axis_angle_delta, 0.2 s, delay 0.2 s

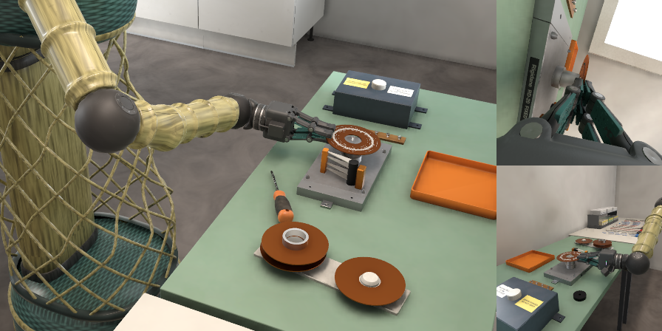R 722 -8 901, 99 10 -6, 6 0 100, 1. Camera 1088 -1362 1701, -32 78 -54, 92 40 3

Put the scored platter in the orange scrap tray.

position: 2.7 0.3 3.7; rotation: -0.02 0.56 0.83 3.4; gripper: 0.0
